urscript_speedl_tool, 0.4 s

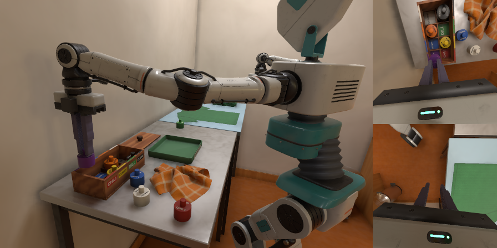R 453 238 1265, 0 100 0, -90 0 44, 35. L -283 265 537, 0 100 0, 95 0 -31, 14. Base. Camera 396, 1 31 95, 100 -4 0

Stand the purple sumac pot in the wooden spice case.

speedl(in_tool([0.000, 0.000, 0.000, 0.00, 0.00, 0.00]), a=5) # right
rq_move(185) # right
speedl(in_tool([0.001, 0.002, 0.109, 0.00, 0.00, 0.00]), a=5) # left
rq_move(255) # left
set_base([0.000, 0.000, 0.000])
